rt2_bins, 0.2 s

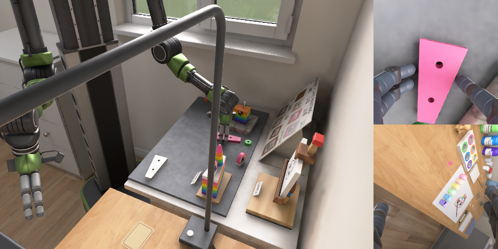R 565 -386 256, 62 -19 -76, 77 -1 64, 126, tips 0 -75 146, 12 74 147, -12 74 147. L 404 400 31, 1 -1 -100, -72 69 -2, 56, tips 0 37 146, 12 -36 147, -12 -37 147. Base. Camera 1140 -315 835, -67 45 -59, 56 83 0

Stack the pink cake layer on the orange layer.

0 128 128 128 128 128 128 0 128 128 128 128 128 128 128 128 128 128 127 127 128 128 128 159 128 123 126 128 132 127 128 129 127 128 128 128
